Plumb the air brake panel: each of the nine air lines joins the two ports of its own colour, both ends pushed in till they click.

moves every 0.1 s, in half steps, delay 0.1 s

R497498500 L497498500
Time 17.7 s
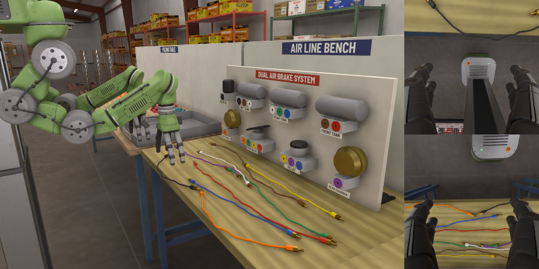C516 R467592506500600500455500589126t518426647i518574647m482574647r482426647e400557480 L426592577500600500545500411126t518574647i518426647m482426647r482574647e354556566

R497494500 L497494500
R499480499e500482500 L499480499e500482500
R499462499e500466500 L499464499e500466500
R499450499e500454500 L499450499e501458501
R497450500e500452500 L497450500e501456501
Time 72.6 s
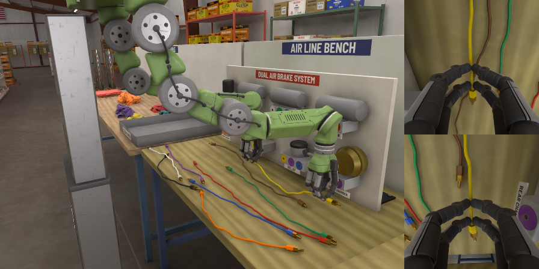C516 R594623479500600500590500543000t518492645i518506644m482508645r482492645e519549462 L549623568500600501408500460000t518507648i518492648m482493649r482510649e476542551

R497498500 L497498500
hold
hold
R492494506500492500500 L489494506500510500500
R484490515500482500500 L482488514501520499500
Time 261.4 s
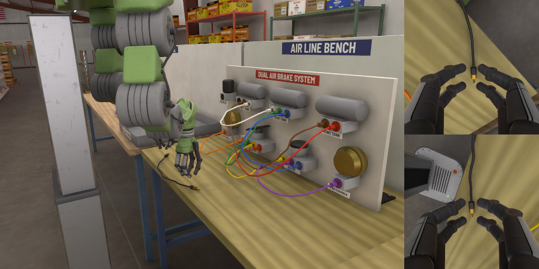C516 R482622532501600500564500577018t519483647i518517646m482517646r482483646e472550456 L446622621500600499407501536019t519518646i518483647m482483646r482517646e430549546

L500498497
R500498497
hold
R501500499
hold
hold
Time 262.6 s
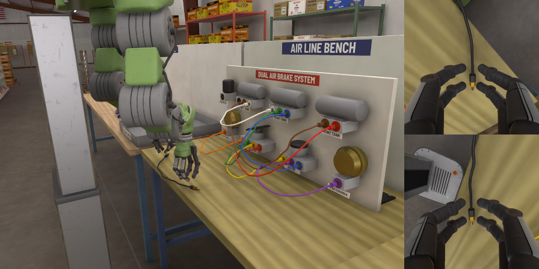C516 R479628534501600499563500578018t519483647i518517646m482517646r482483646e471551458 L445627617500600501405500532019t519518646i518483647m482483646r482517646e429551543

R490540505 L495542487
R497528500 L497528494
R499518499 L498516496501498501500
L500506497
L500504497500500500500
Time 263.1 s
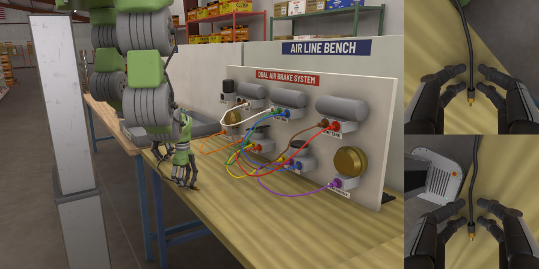C516 R477636536501600499562500578018t518483647i518517646m482517646r482483646e471554462 L444636615500600501405500530018t519518646i518483646m482483646r482517646e428554541

Lt500499500
hold
hold
hold
hold
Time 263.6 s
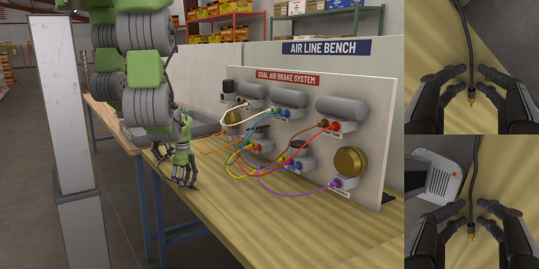C516 R477636536501600499562500578018t518483646i518517646m482517646r482483646e471554462 L444636615500600501405500530018t519517646i518483646m482483646r482517646e429554541

hold
Ri500501501 Li500499501
Rt500504500i500497500m500497500r500503500 Lt500496500i500503500m500503500r500497500
R500506497t500505500i500496500m500496500r500504500 L500506497i500504500m500504500r500495500
R500508497i500495500m500496500r500504500 Lt500495500
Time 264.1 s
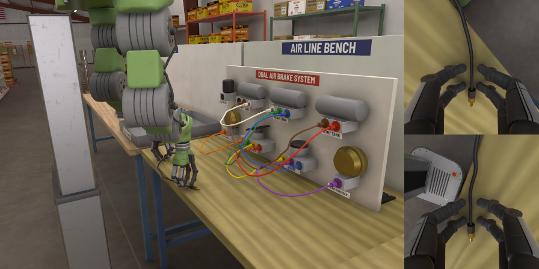C516 R477636536501600499562500578016t518484647i518516646m482516646r482484646e471554462 L444636615500600501405500530016t519515646i518484646m482484646r482516646e429554541

Rt500505500i500496500m500496500r500504500 Lt500495500i500504500m500504500r500495500
R501506496t500505500i500496500m500496500r500504500 Li500504500m500504500r500495500
Rt500505500i500496500m500495500r500504500 Lt500495500i500504500m500504500r500495500
Rt500505500i500496500m500495500r500504500 Lt500495500i500504500m500504500r500495500
Rt500505500i500495500m500495500r500505500 L501504496t500495500i500504500m500504500r500495500
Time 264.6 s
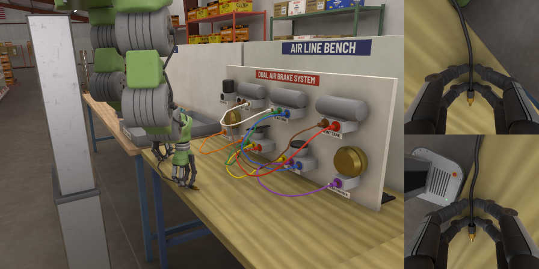C516 R477635536501600499562500579005t518489647i518510646m482510647r482489646e471554462 L443636615500600501405499530005t519510647i518489646m482489647r482509647e429554541

R503504497t500505500i500495500m500495500r500505500 L501502496t500495500i500504500m500505500r500494500
R501496496t500506500i500495500m500494500r500506500 L503496497t500494500i500505500m500506500r500493499
R500484497t500507499i500494499m500493499r500507499 L503484494t500494499i500506500m500507499r500492499
R499462501t500508499i500492499m500491499r500508499 L504460493t500493499i500507499m500508498r500492498
R497446506t500505498i500495498m500493497r500506497 L504444490t500494498i500507498m500508497r500492497
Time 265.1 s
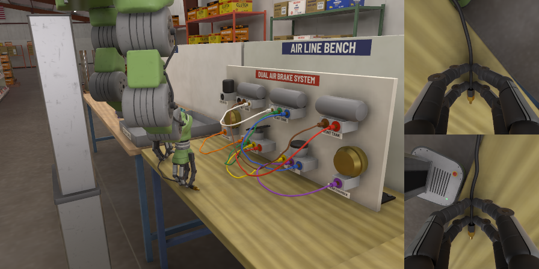C516 R477633536501600499562500578000t519492648i518508648m482509649r482490649e471553461 L444633615500600501405500530000t519506648i518490648m482490649r482508649e428554540

R495448506t500512494i500484493m500483492r500517492 L504446487t500488494i500517492m500518492r500482491
R495460506t500519490i500475487m500473486r500527486 L501458487t500481490i500526486m500527486r500473485
R497478503t500523488i500470483m500468482r500532482 L501478493t500479488i500530483m500531483r500469482
L500494497
Rm500469482
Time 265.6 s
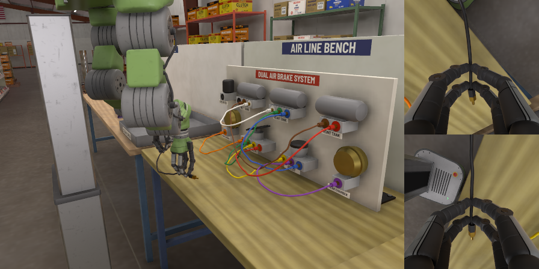C516 R476623537501600499562500578000t519493648i518508648m482507649r482491649e471549462 L445623613500600501405500530000t519505648i518491648m482490649r482508649e428550537

hold
hold
R508486494500494500500 L511488494500506500500
R521470492501486499500 L525474493500516500500
R541450488501474499500 L549456491500530500500
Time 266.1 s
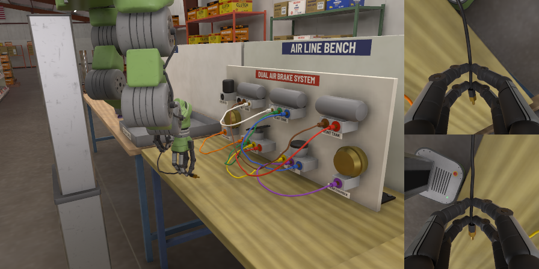C516 R478621537501600499560500580000t519493648i518508648m482507649r482491649e471549462 L446622613500600501406500533000t519505648i518491648m482490649r482508649e428550537

R557434488500466500500 L569442487500540500500
R565426491499462501500 L577436484500544500500
R565428494500462500500 L578438482499546499500
R561432502500462500500 L581438482499548499500
R558438510499466499500 L580442481499546499500
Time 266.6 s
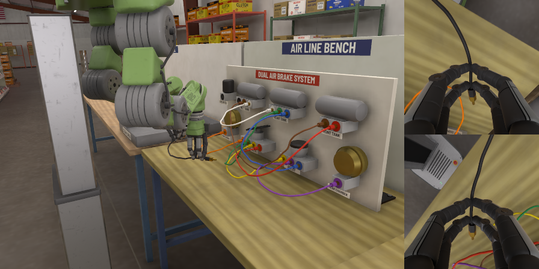C516 R493604536501600501531499595000t519493648i518508648m482507649r482491649e475545460 L466607610500600501425500566000t519505648i518491648m482490649r482508649e432545539

R553446519499470499500 L575448477499542499500
R545456522499476499500 L567456477500536500500
R531472520500484497500 L549470482500526500500
R518484513501490499500 L531482487499516499500
R506492503 L512492490499508499500
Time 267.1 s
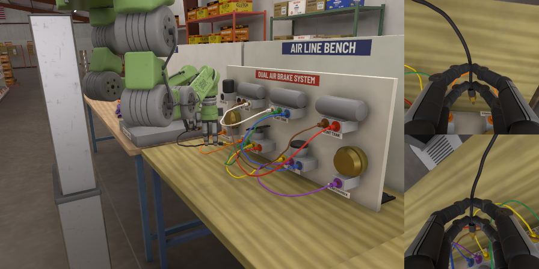C516 R505593541502600500509500600000t519493648i518508648m482508649r482491649e480539468 L483596605500600501450500587000t519505648i518491648m482490649r482508649e438540542

Re501496501 Le503514503
R497498497
L499498499
hold
B500502500
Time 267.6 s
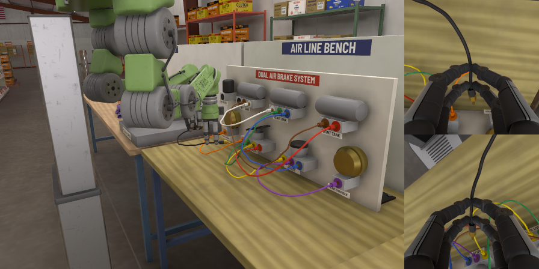C516 R506592542502600500508500600000t519493648i518508648m482508649r482491649e481538469 L484595605501600500452500588000t519505648i518491648m482490649r482508649e439542542

B500508500
B500517500
B500526500
R495500506 B500535500
B500543499
